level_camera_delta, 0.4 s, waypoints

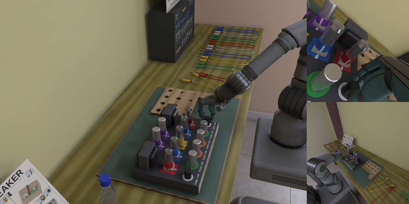R 166 695 916, 0 100 0, -70 0 71, 18, tips 13 23 105, 17 54 105, 4 54 106. Base. Camera 781, -3 55 83, 100 5 0

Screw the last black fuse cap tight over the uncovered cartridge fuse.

R499503502500571500484t500511497i500494498m500496498 B500500500
